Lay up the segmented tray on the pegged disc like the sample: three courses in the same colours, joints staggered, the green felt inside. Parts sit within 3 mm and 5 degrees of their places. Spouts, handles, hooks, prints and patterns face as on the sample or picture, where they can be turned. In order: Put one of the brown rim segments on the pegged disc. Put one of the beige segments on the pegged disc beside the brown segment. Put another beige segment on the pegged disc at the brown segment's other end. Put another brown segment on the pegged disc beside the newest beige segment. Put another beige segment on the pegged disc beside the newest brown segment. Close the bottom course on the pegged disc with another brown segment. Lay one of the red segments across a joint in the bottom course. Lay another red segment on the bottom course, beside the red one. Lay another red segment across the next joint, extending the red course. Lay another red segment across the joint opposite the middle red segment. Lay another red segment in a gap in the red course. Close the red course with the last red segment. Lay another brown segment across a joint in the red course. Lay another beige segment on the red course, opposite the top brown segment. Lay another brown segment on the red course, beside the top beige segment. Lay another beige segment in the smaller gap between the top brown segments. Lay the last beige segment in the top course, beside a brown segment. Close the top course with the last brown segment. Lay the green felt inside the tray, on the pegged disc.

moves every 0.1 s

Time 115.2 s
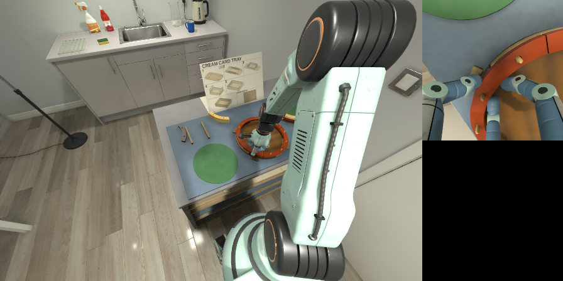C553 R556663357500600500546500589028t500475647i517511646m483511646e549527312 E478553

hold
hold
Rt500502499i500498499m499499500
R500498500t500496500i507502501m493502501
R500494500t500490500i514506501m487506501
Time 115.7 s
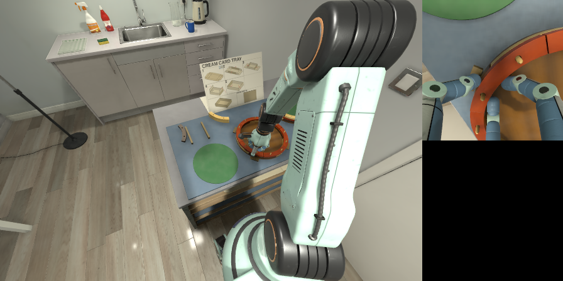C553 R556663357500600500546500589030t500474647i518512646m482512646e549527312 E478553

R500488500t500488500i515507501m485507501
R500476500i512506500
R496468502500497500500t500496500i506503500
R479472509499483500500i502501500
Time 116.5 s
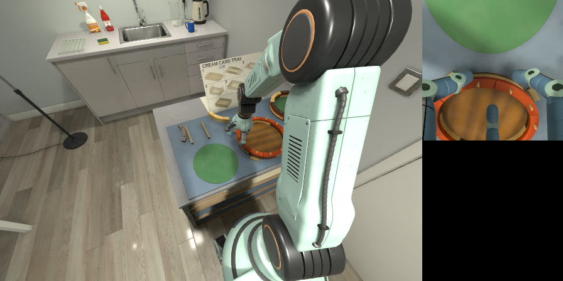C553 R532648367500600500483500599060t500462647i533519647m467519647e540523307 E478553

R444500525500457501500
R444500524500457501500
R443501524500457501500
R444501524501457501500
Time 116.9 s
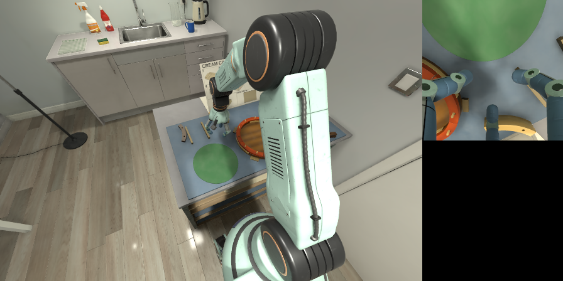C553 R507648378501600499427501568060t500462647i533519647m467519647e529530314 E478553

R445500524501457502500
R445500524500457502500
R445501524500458501500
R445502524501458501500
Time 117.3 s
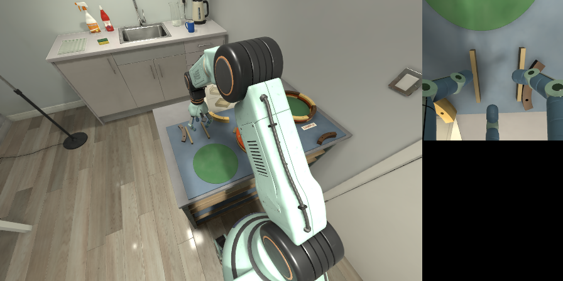C553 R482648389500600499400501509060t500462647i533519647m467519647e517541321 E478553

R445504524501458501500
R447510523501459501500
R450517522500461501500
R462524517500470501500
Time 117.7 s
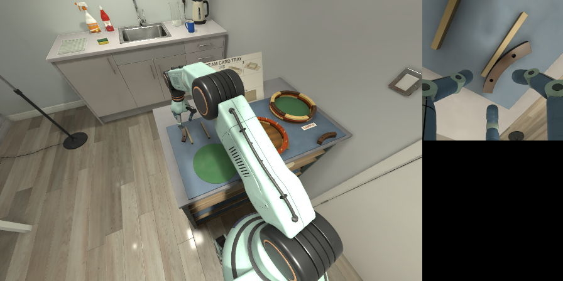C553 R460653398501600499413500451060t500462647i533519647m467519647e504560328 E478553

R474529511501480501500
R488523506501490501500
R496516502
R500508501
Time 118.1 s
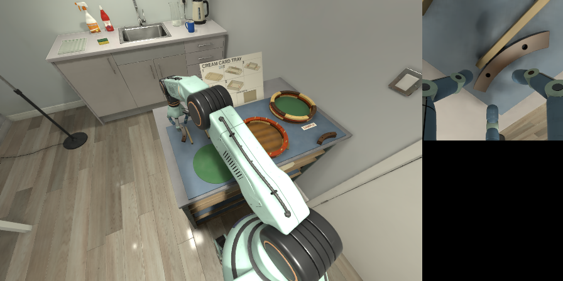C553 R455662400500600499420500440060t500462647i533519647m467519647e499573331 E478553

hold
hold
hold
R500507501501501500500t500505500i495497500m505497500
R500514502501502500500
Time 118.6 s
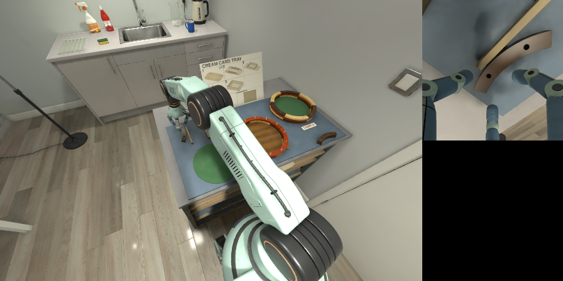C553 R455664401500600500420500441058t500463647i532518647m468518647e499573332 E478553

R500514502t500502499i498499499m503499499
R500511501t500504499i495497498m505497498
R500506501t500501500i499500500m501500500
R501503501
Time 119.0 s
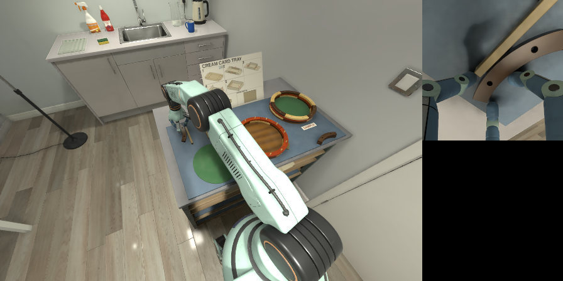C553 R455669401500600500419500441047t500468646i527515646m473515646e499577332 E478553

hold
hold
hold
Rt500510500i496497500m504497500
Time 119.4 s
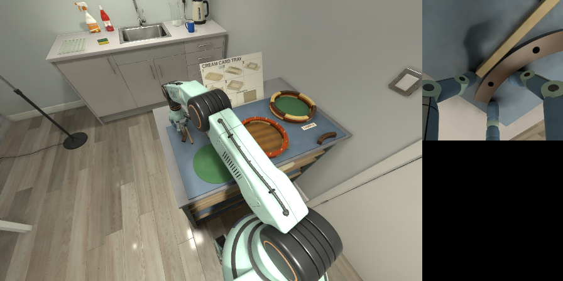C553 R455669401500600501419500442048t500468647i528516647m472516647e499577333 E478553

hold
Rt500505500i496497500m504497500
Ri496497500m505497500
Ri495497500
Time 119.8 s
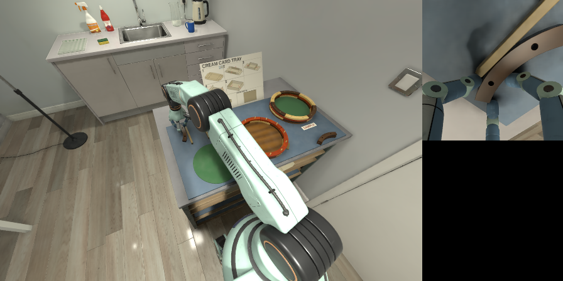C553 R455668401500600501419500442038t500474647i523513647m475514647e499577333 E478553

Rm505497500
Rt500502499i498499499m503498499
Rt500505499i496498498m506497498
hold
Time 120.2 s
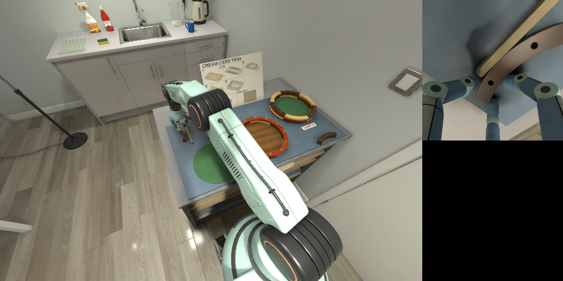C553 R455669401500600501419500442033t500475647i519512646m477514647e499577333 E478553

Rt500505499i497498499m505497498
Rm505496498
hold
Ri500498500m503496499
R499500499i499498500m502497499
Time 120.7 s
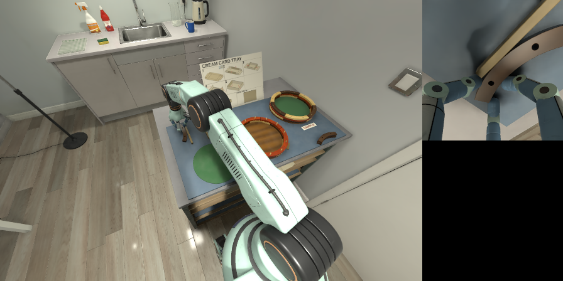C553 R455669401500600501419500441030t500476647i517512645m480513646e499577333 E478553

R496500498i499498499m502497499
R491499497
R486499495
R485500494
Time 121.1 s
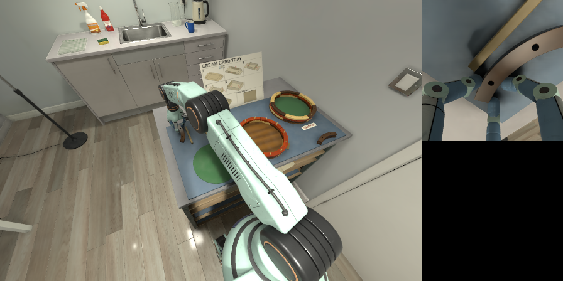C553 R452668400500600500419500442029t500476647i517512645m481513646e497578332 E478553

R487500495
R491499497
hold
hold
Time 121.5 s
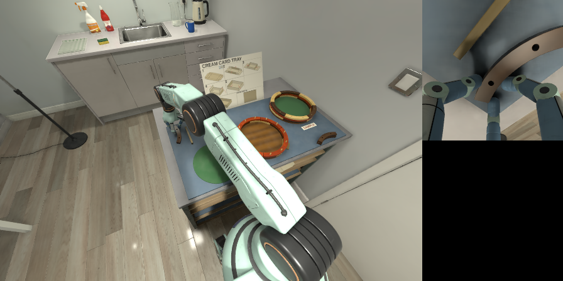C553 R448668398500600500419500442029t500476647i517512645m481513646e495579331 E478553

hold
Rt500503499i500498500
R500501500t500499499i505501501m497500500
Rt500493500i510504501m492503501
Rt500492500i511505501m491503501
